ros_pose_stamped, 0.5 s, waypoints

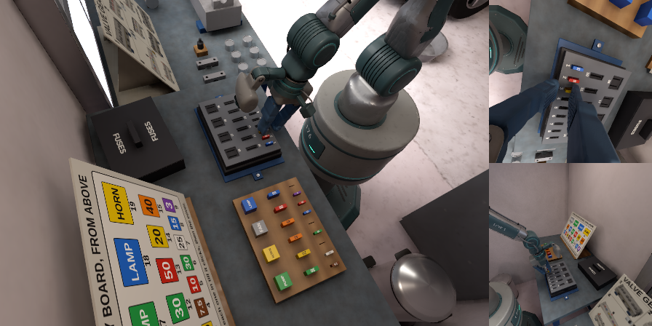R 398 80 928, 26 4 -96, 96 13 27, 21. Camera 602 475 1524, -19 -45 -88, -96 26 7
pose: {position: {x: 0.3983, y: 0.0804, z: 0.9282}, orientation: {x: 0.652, y: 0.747, z: 0.102, w: 0.087}}
gripper: {position: 0.0214}

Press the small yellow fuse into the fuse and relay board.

pose: {position: {x: 0.3954, y: 0.1009, z: 0.9385}, orientation: {x: 0.652, y: 0.747, z: 0.099, w: 0.085}}
